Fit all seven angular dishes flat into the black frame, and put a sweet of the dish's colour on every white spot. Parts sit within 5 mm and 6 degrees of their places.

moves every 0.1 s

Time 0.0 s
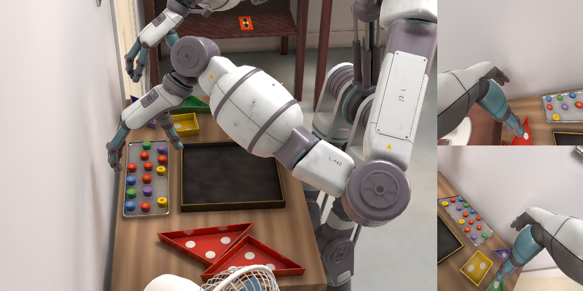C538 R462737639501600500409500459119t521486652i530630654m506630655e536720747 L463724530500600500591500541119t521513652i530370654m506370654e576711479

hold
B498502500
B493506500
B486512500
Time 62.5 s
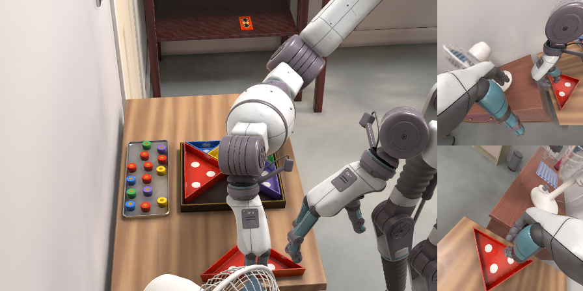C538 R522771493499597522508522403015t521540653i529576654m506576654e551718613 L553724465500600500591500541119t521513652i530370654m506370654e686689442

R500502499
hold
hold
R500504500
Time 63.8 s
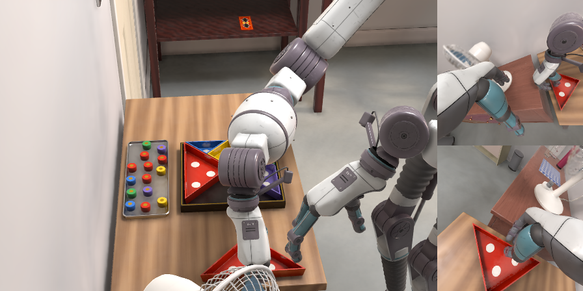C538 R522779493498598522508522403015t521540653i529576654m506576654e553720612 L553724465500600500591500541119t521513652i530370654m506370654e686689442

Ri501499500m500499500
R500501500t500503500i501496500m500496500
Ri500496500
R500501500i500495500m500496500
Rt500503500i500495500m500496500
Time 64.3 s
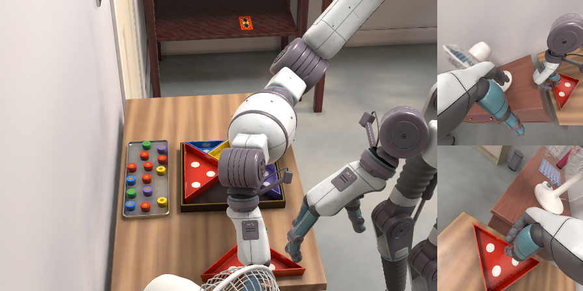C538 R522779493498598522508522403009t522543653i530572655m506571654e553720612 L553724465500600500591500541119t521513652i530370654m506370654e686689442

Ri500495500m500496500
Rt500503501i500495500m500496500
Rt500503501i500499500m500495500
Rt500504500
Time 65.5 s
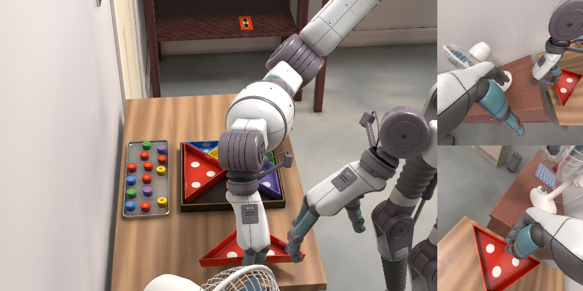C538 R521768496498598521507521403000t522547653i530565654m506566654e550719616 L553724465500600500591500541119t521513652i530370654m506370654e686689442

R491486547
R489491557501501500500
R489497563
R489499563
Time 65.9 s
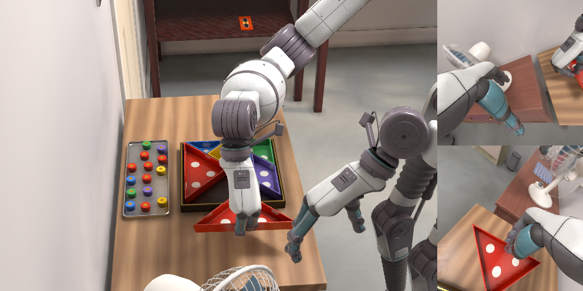C538 R517763518498598521506521402000t521547653i530565654m506566654e548721637 L553724465500600500591500541119t521513652i530370654m506370654e686689442

R489501562501501499500
R489501560
R491503553
R493505544
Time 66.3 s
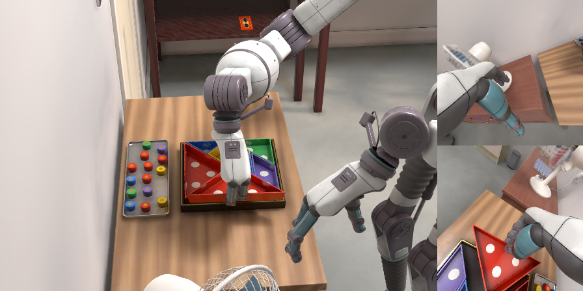C538 R513764543499598521505521402000t522547653i530565654m506565654e549722660 L553724465500600500591500541119t521513652i530370654m506370654e686689442

R494507531
R496507519
R498504508
hold
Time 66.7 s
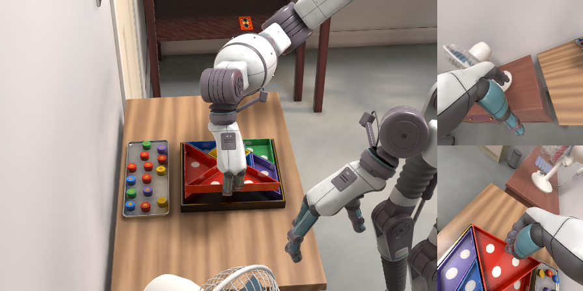C538 R511767552499598521506521402000t521547653i530565654m506566654e551721668 L553724465500600500591500541119t521513652i530370654m506370654e686689442

hold
hold
R501503498501501499500
R501506496
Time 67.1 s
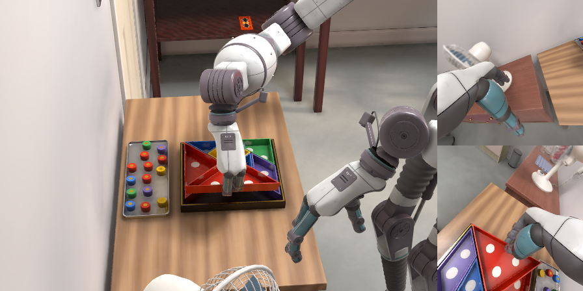C538 R511767552500598522505522403000t521547653i530565654m506566654e551721667 L553724465500600500591500541119t521513652i530370654m506370654e686689442

R500509496501500499500
R500509498
R500509501
R500509503
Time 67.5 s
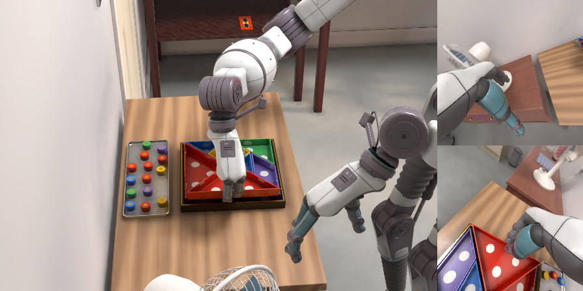C538 R511771551501597523505523403000t521547653i530565654m506566654e551722666 L553724465500600500591500541119t521513652i530370654m506370654e686689442

R499508503
R500506501
R500504501497500500500
R501502501494500500500
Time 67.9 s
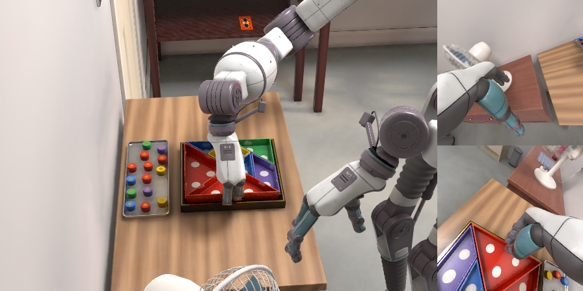C538 R511774552501598521506521402000t521547653i530565654m506566654e553723667 L553724465500600500591500541119t521513652i530370654m506370654e686689442

R500501502495500500500
R500501501
hold
hold
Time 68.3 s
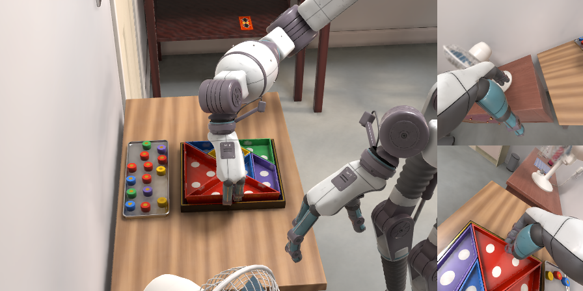C538 R511775552501599516505516402000t521547653i530565654m506566654e554724669 L553724465500600500591500541119t521513652i530370654m506370654e686689442

R500500500
hold
hold
hold
Rt501512496i500493497m500497498
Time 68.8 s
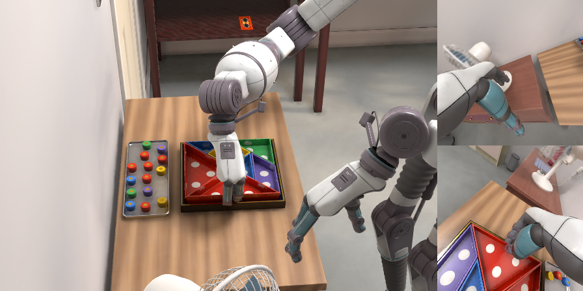C538 R511775552501599517505516402000t521547653i530565654m506566654e554724669 L553724465500600500591500541119t521513652i530370654m506370654e686689442

R500499500t500501500i500499500m500499500
Rt500499500i500501500m500501500
hold
Rt500500499i500501500m500501500
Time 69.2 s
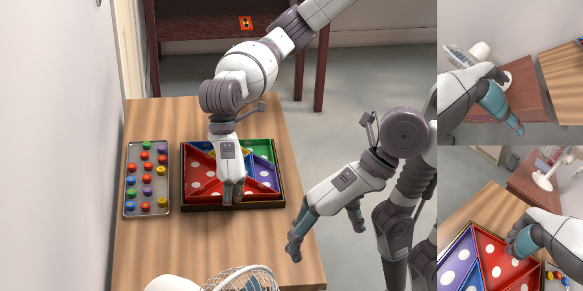C538 R511775552501599517505517402001t521545653i530567654m505567654e554724669 L553724465500600500591500541119t521513652i530370654m506370654e686689442

R500498500t500499500m500501500
R500493500t500495500i500505500m500505500
R499487500t500495500i500508500m500508500
R495482500500501500500t500497500
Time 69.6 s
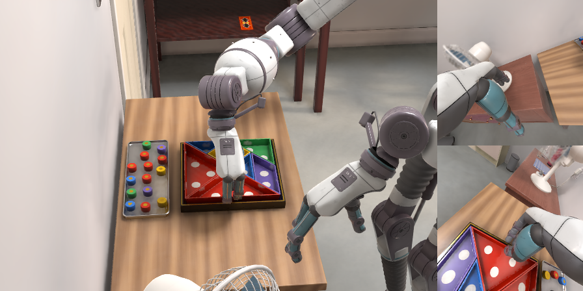C538 R511771552501599517505517402012t521541653i530573654m505573654e553723669 L553724465500600500591500541119t521513652i530370654m506370654e686689442

R489481500499502501500i500504500
R476485500498504503500i500502500
R463490500498506504500
R453494500496508506500
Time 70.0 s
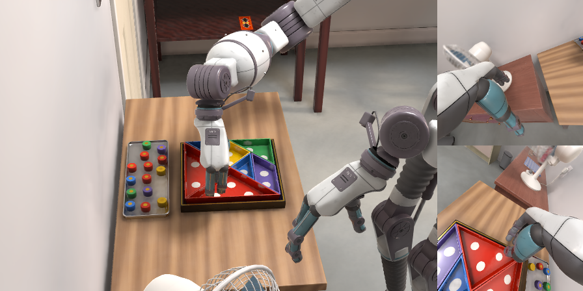C538 R499765552498599514498514401015t521540653i530575654m505575654e550721669 L554724465500600500591500541119t521513652i530370654m506370654e686689442

R450497499495509507500
R453499500496509507500
R459499500497507506500
R470500500497504504500
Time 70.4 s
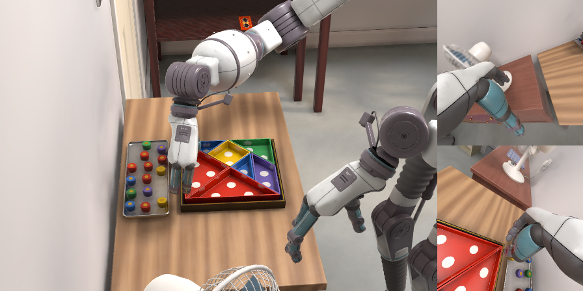C538 R480765552491599509486508401015t521540653i530576654m505575654e548719666 L553724465500600500591500541119t521513652i530370654m506370654e686689442

R480500500498502502500
R490500500
hold
R500500499500500501500
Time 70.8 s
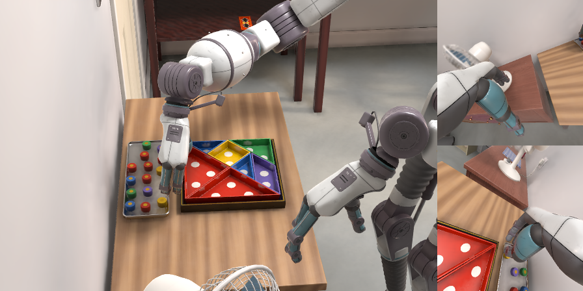C538 R476765552490599508484507401015t521540653i530576654m505575654e547718664 L553724465500600500591500541119t521513652i530370654m506370654e686689442

hold
hold
Rt500494502i500508502m501497497
Rt499478504i497525504m501484483
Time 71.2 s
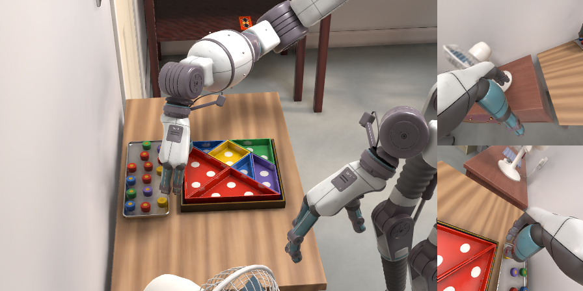C538 R476765552490599508484507401020t521536654i530581656m506572651e547718664 L553724465500600500591500541119t521513652i530370654m506370654e686689442

Rt500465502i495540501m502477460
Rt501456497i494539497m502485450
Rt501467496i495527495m501497462
Rm501502482
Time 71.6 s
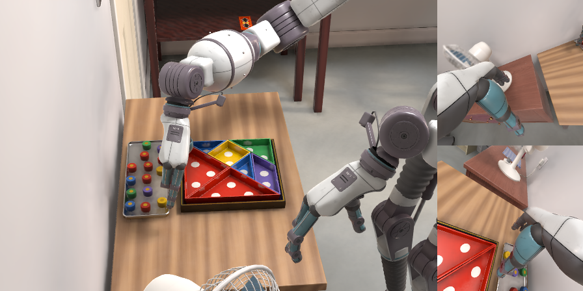C538 R476765552490599508484507401080t522490653i523627654m508554596e547718664 L553724465500600500591500541119t521513652i530370654m506370654e686689442

Ri498505498m501501494
Rm500500498
hold
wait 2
R499500500t500506502i500498501
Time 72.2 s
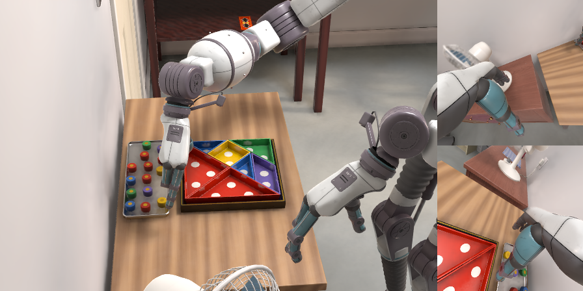C538 R476765552490599508484507401083t522487652i522627654m508554593e547718664 L553724465500600500591500541119t521513652i530370654m506370654e686689442

R496501500t500510501i500495501
R493501500t500512501i500492501
R491501500500501501500t500511500i500491500
R489502500499502501500t500510500i500490500
